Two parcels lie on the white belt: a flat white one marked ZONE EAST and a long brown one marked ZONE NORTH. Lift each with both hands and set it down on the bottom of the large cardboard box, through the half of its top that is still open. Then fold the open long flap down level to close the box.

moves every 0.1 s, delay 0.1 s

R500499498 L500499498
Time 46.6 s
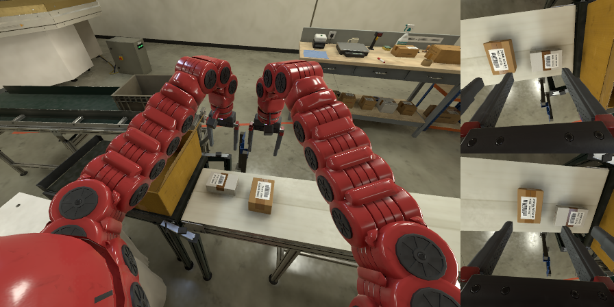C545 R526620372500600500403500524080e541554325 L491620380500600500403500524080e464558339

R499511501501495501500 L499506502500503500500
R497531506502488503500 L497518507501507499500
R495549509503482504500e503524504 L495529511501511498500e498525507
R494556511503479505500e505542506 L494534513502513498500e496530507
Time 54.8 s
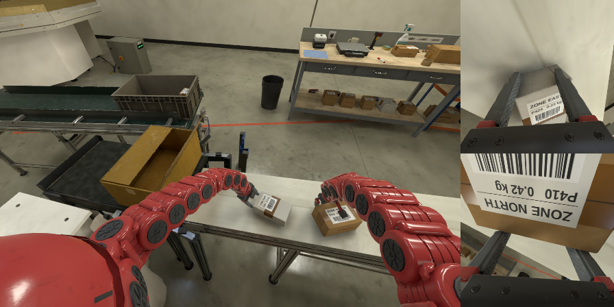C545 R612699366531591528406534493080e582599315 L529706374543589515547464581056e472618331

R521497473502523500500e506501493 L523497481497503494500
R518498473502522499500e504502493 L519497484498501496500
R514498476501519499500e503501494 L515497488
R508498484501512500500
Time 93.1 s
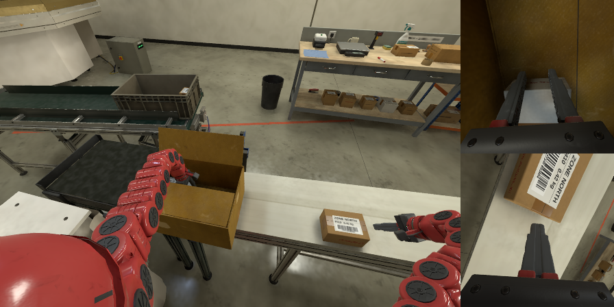C545 R638679330486590541482457589000e608618271 L451709388524597501476507403036e436619343

L506490496
L513478495
L516459497499500500500e498468500
L515445498498501499500
R499498499 L515437498497502498500
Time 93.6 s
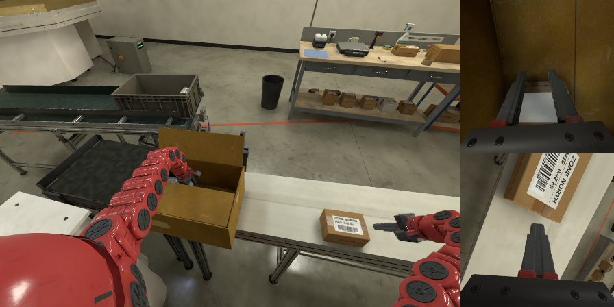C545 R638678330486590541482457589000e608618271 L454703388524597501476507403036e435614342

L518435497497503498500
R499499500 L524436496496503498500
R499499499 L529438493495503497500
L537443488494503496500
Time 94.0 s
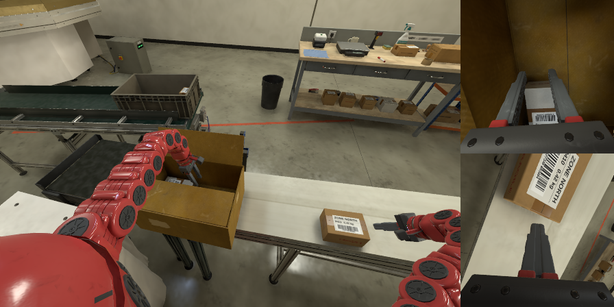C545 R638678330486590541482457589000e608618272 L460681388524597499474505404036e435598342

L542447486495503496500e518468503
L548456482494504496500e521471504
Re500499500 L553462479494504495464e524473504
L559472476494504494500e526487502
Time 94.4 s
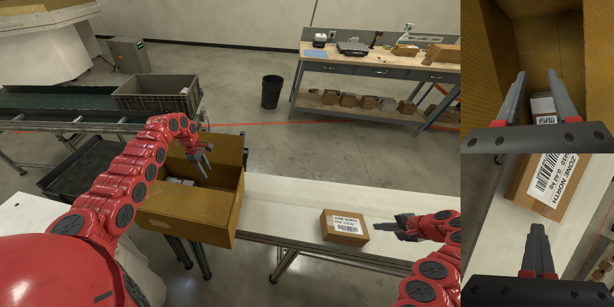C545 R638678330486590541482457589000e608618272 L474662384528596493471501404036e441588342

L562479476494504493500e528495501
Re501500499 L564490474495504491500e529507500
L564496475496504490500
L564501476497504489500
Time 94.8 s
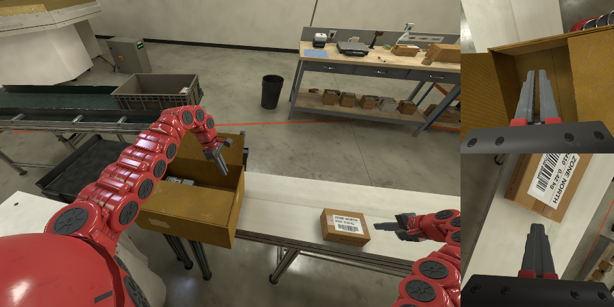C545 R638677330486590541483457589000e608617272 L495654376534593485466497406000e450584342

L564507477498504489500
L564511478499504488500
L564513480500504487500
L563516481501504487500
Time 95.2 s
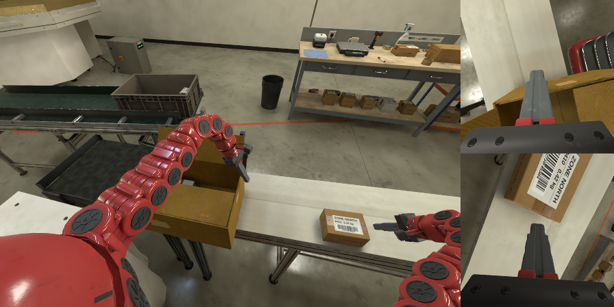C545 R638678330486590541483457589000e608618271 L518657368545587480462498408000e460591340

L563517482503504486500
L562518482504503486500
L561518481505503487500
L561519480505502488500
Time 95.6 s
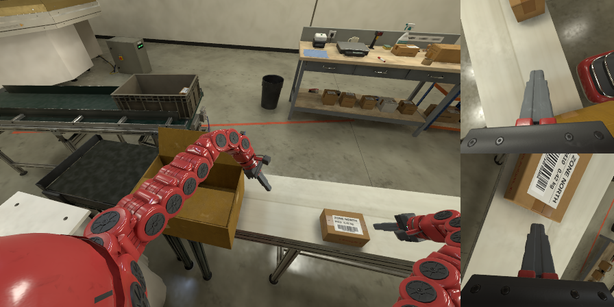C545 R638678330486590541482457589000e608618271 L540664361557579478457506410000e470601337

L560519479506502490500
L559520478506501492500
L558520476506501494500
L556521474505500496500
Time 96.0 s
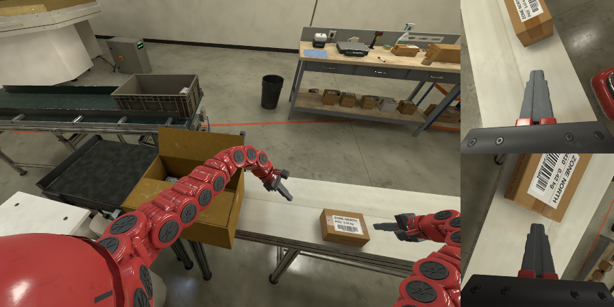C545 R638678330486590541482457589000e608618271 L562671354566573480456516412000e482610333

L555521472505500497500
L554521469504499499500
L550519471504499500500
L535513478503499501500
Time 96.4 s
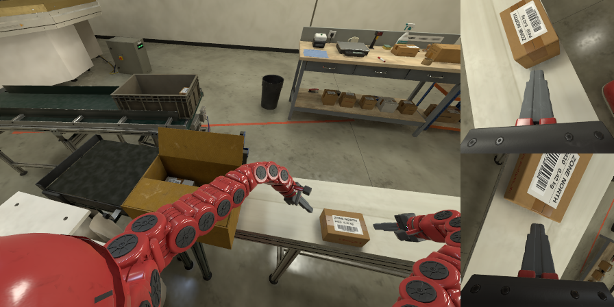C545 R637678330486590541482457589000e608618271 L582678345568571483455522413000e497615327

hold
hold
R498498499500500499500
hold
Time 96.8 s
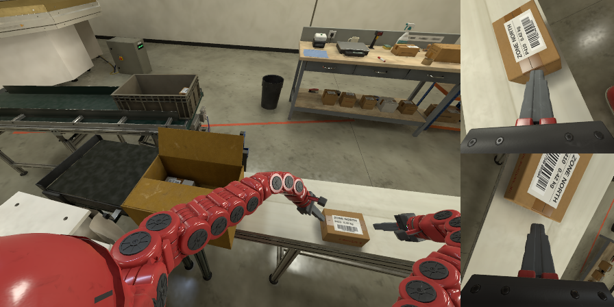C545 R637678330486590541483457589000e607618272 L591682339567572485456523413000e504616324

hold
R499499499
hold
hold
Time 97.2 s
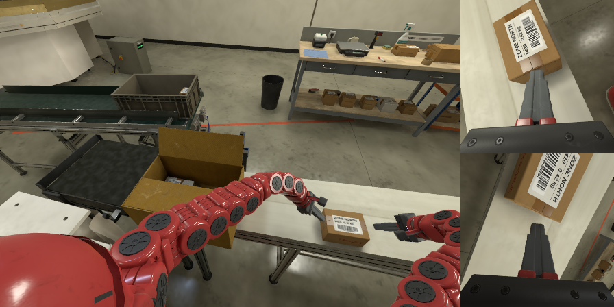C545 R637678330487590541482457589000e607618272 L591682340567572485456523413000e505616324

L498498500
L497499501
hold
hold
hold
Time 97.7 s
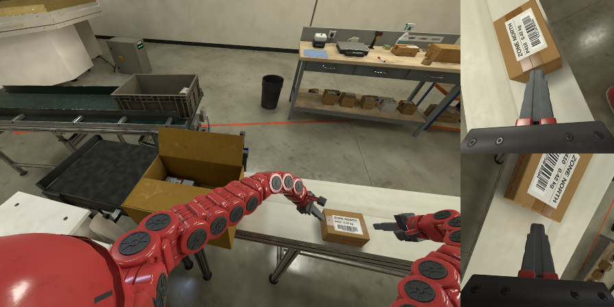C545 R637678330487590541482457589000e607618272 L591682340567572485456523413000e504616324

R499506499501500500500e500507501 L499506499500499501500
R499514500501499500500e499514503 L500514499501499502500
R499521500502499499500e499518502 L500520498501499503500
R498523501 L501522498
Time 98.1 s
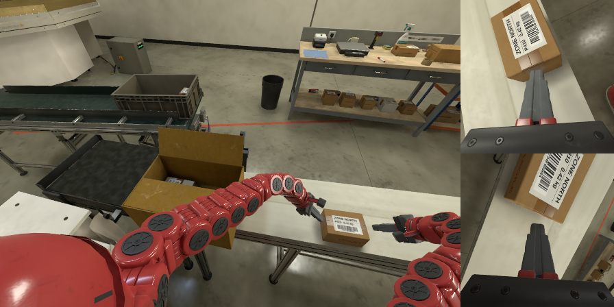C545 R638682330486590542482456588000e607620272 L591686340567573486456523413000e506618324

R496521500 L502519498
R494517501 L503516498
R491510501 L505509498
R489504501 L507504497
